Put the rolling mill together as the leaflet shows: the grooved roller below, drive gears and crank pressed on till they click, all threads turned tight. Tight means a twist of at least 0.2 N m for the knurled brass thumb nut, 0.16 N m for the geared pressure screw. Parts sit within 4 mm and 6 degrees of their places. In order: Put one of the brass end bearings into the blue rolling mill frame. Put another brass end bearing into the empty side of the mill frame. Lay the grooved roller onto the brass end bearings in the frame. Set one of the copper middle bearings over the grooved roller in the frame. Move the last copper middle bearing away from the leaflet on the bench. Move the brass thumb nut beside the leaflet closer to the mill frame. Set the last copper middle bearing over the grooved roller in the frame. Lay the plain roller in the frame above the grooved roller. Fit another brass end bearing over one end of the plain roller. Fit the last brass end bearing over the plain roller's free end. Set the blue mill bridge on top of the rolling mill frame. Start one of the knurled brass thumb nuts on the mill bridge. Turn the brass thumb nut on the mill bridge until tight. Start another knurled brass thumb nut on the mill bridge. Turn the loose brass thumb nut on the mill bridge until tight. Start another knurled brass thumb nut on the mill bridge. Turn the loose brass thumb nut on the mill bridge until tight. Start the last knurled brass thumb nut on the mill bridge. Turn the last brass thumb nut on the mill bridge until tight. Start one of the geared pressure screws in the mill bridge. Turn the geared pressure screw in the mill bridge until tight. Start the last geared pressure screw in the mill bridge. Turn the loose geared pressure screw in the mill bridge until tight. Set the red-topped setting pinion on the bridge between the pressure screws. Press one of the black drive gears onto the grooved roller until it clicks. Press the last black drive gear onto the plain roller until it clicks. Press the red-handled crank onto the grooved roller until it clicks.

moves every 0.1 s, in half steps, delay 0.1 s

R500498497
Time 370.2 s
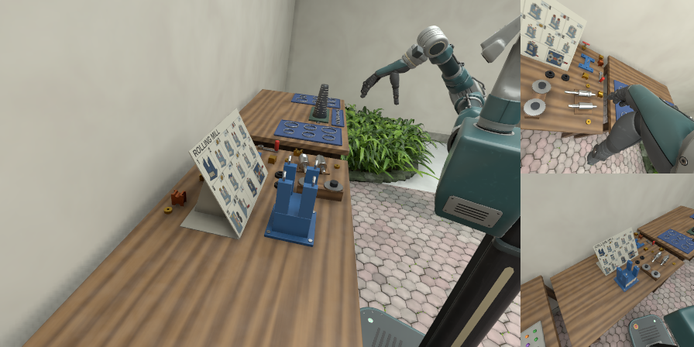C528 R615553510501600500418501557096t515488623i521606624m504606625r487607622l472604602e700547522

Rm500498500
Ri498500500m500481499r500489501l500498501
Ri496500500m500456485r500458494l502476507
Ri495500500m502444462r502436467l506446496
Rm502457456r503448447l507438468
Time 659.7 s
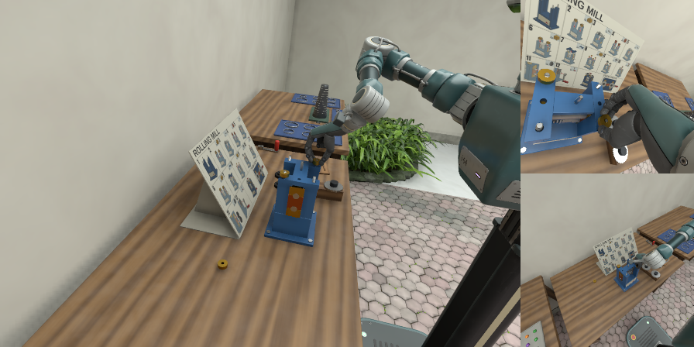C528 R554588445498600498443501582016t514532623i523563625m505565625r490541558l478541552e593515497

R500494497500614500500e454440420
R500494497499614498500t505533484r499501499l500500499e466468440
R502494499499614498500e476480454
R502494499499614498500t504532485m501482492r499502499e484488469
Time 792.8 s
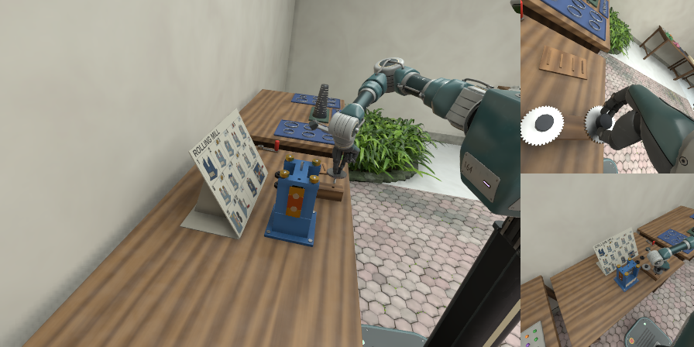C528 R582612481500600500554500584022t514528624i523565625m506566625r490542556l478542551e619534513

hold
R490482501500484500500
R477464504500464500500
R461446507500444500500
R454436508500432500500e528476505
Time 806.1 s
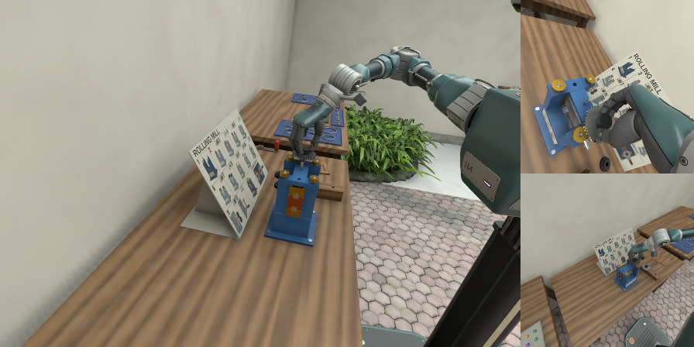C528 R544580448499600498406499465024t515526625i525566626m507567626r490540566l479539560e627523514

R502498496500586500500t505540481i497478492m499479490e453500488
R500496494501602502500r500500497l501500497
R500496494501610502500m499479490r500500497l501501498
R499494493501614502500t505537482l501501498
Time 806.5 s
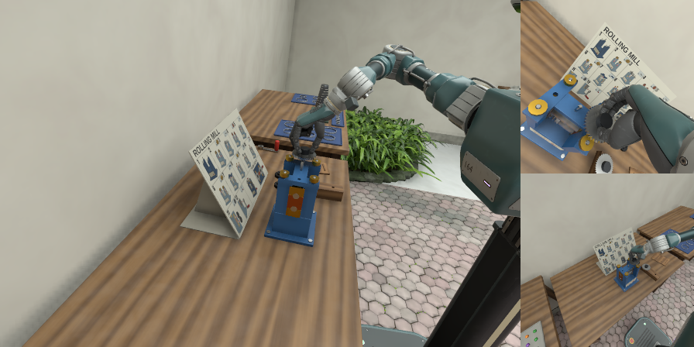C528 R544580448500600498402500519020t514529624i525564625m506565625r490540563l479539557e617522510

R499494496500614500500t506535484i495481493m499480491r500500497l500500498e398456432
R499494496500614500500t506532486i496483494m499482492l500500498
R500494494500614500500t507530488i496485495m500484493r500500497l500500498e420460427
R500494494500614500500t507528490i497486495m501485494l500501498e434448422
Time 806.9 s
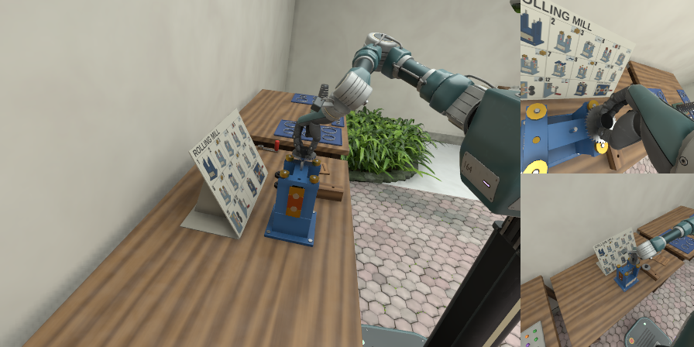C528 R544581447499600498454501589021t513529624i524564625m505566625r490540559l479540554e593513494

R500492494500614500500t506526491i497486495r500501498l500501498e450444424
R499492496499614498500t506525491m499485494e460472442
R499494496499614498500t505524492m499485494l500501499e468500464
R499494496497614500500r499501499
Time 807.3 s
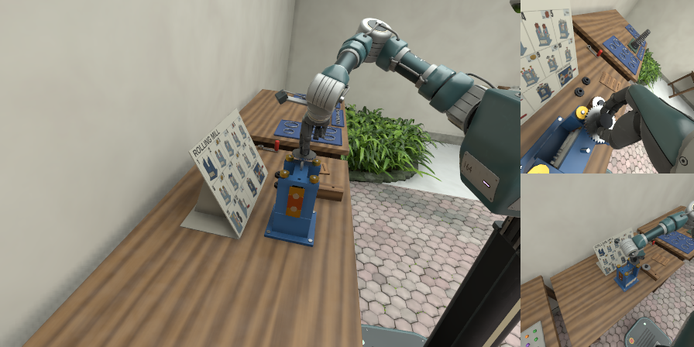C528 R544581448499600499521501598021t514529624i524565626m506566626r491541557l479541552e585506484

R499494496497614500500t505526491i497484495
R499494496497614500500t505526490m500484493r499501499e494516502
R500494497497614500500
R500494497498614501500
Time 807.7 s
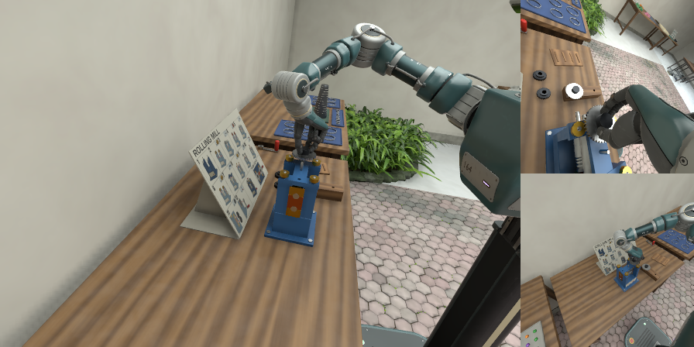C528 R543581448500600499584501554021t515529624i524565626m506566626r490542556l478542551e582510481

R500494497498616501500t504527490i498482494r500502499
R500496497498616501500
R502496499497614503500
R502496499498614501500
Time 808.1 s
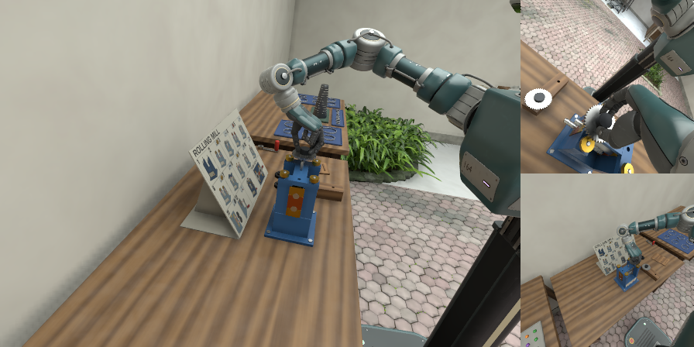C528 R543581448500600499594500467021t516529624i525565626m507566626r490543556l478542551e588514491

R503496497498614501500
R503498497500614500500t502526490i496484494
R503498497500614500500
R503498497500614500500e594526559
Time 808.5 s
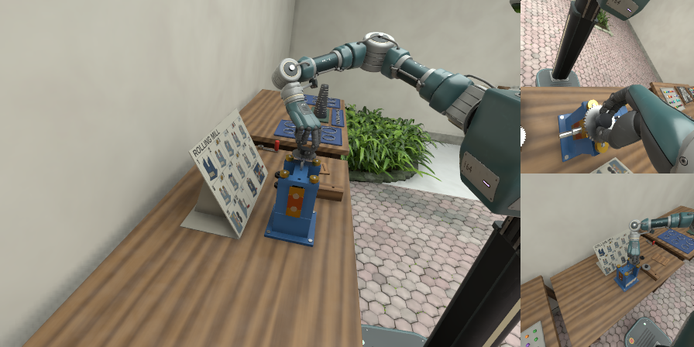C528 R543580448500600499551499414021t516529624i525565626m507565626r490543556l478542551e599515500

R503498497500614500500t503528489
R503498497500608500500t504530488i497484494
R503498497501602502500t504531488m499484493
R503498497501582502500i497483494
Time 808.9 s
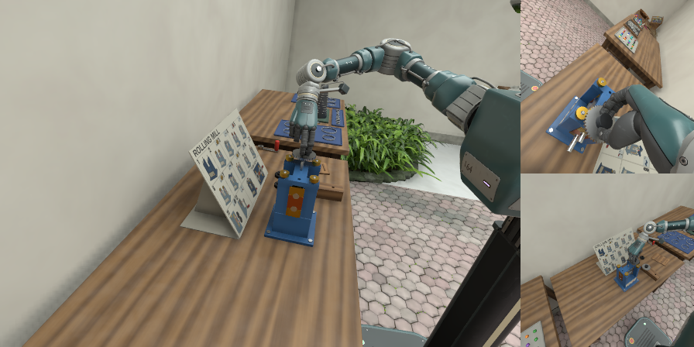C528 R544580448500600499475499403021t515528624i524564625m507565626r490543556l478542551e617518510

R503498497498546501500
hold
R502498499
R502498499502500499500t505529489i497484495
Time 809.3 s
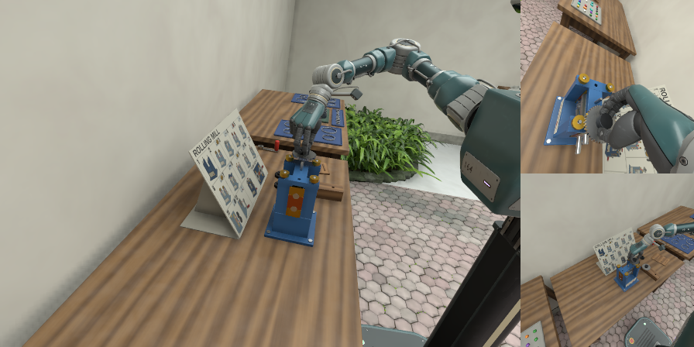C528 R544580448499600498441498419021t514528624i525564625m506565626r490543556l478542551e624518512

hold
Rm499485493
hold
Rt504524492i497487495m500488495
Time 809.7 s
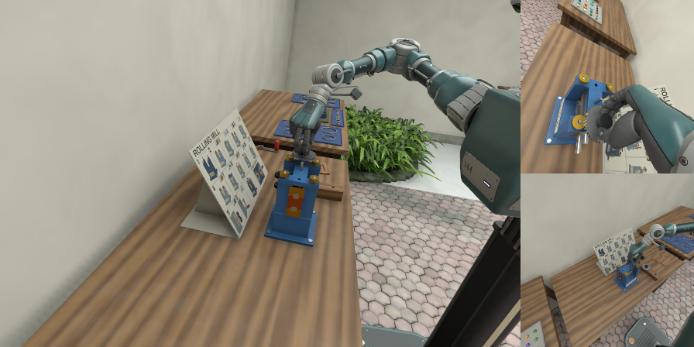C528 R544580448500600498441498419021t514528624i525564626m506565626r490543556l478542551e624517512

Rt502510497i498495498m500495498
R502498499500496500500t500499500i500501500m501500500
R502498499500484500500t500499500m500501500e494514502
R500498497500470500500t500498500i500501500m500501500e483526502
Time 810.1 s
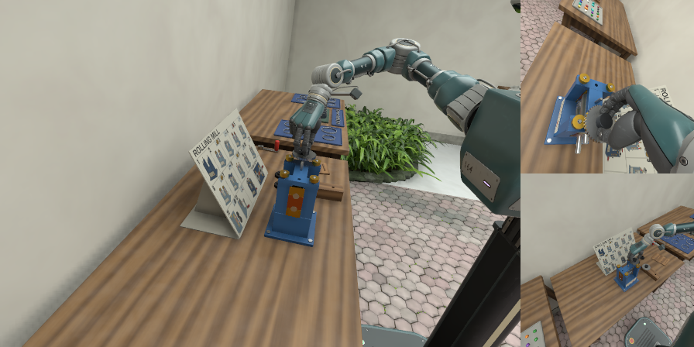C528 R544580448499600498445498417025t515526624i525566626m506567626r490543556l478542551e624518512

R502500499500440500500t500498500i500501500m500502500
R503498497500408500500t500496500i500504500m500504500r500500501
R502496496500390500500t500495500i499507499m500507499r500499502l500500503
R499496496498384501500m500506499r500498506l500499504
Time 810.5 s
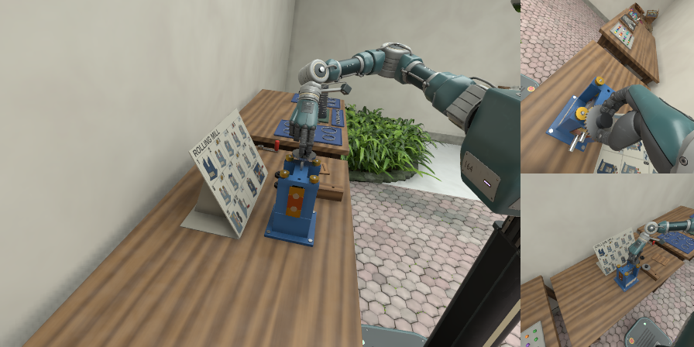C528 R544580448500600499488499401030t515524624i525569626m506570626r490543556l478542551e617521510

R499496496498384501500t500498500i499503500m500502500r500499504
R499496496500386500500i499500500m500499500r500498506l501498505
R500496497501386502500r500499505e415486439
R500498497501386502500i500499500
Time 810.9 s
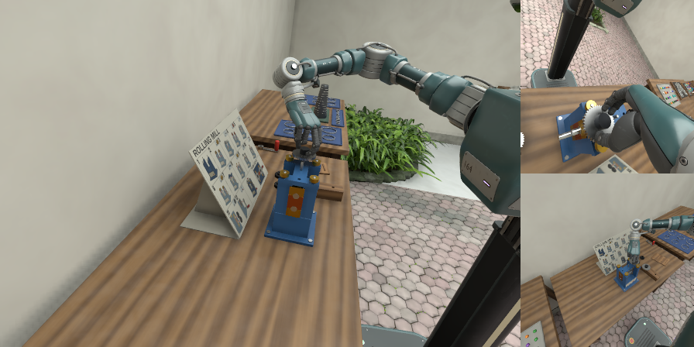C528 R543580448500600498563499422037t514521624i524573625m506573625r490541562l478540557e599521501

R502496496501386502500l500500502
R502498496503386500500r500500501l500500501e446486444
R500496497503384500500e460464445
R500496497503384500500e471452448
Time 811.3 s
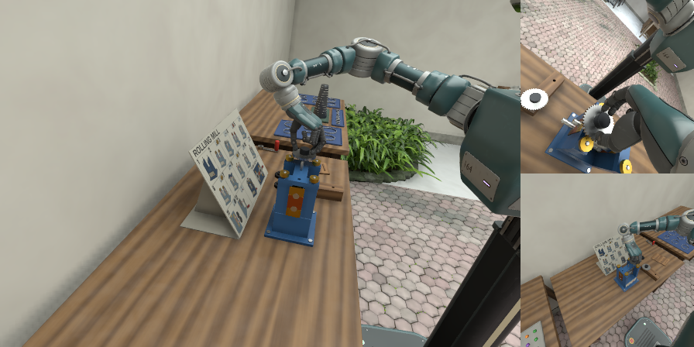C528 R543580448500600498600500491037t514521624i524573625m506573625r490540565l478539559e586519490

R502496496501386502500e485442455
R503498497501386502500
R503498497501386502500e505468488
R502500499501386502500
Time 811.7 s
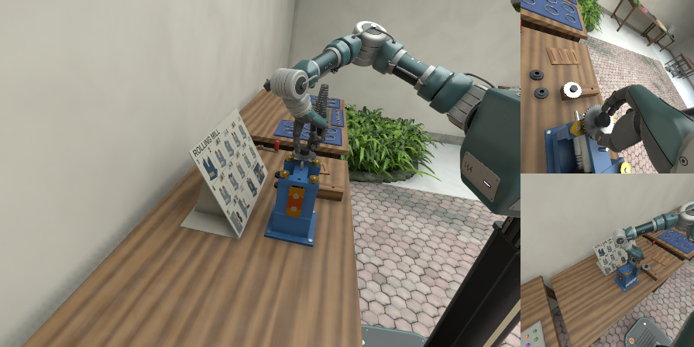C528 R543580447499600498575502567037t514521624i524572625m506573625r490540566l478539559e582509481

R503500497501388502500
R503500497500388500500e532486528
R503500497500388500500
R503500497500386500500
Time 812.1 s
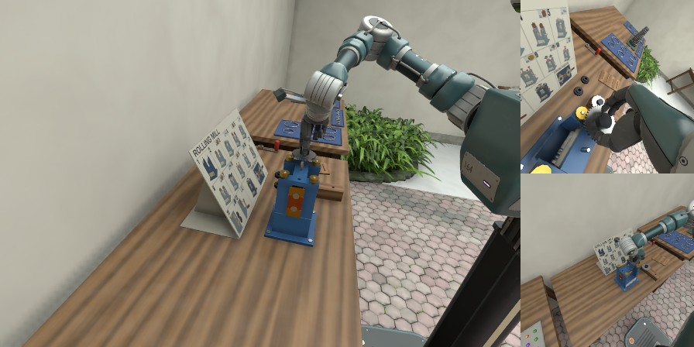C528 R543580447500600498504502600037t514521624i524572625m506573625r490540566l478539559e586505484

R504500499501386502500
R504500499501386502500
R504500499500386500500
R503502500500388500500
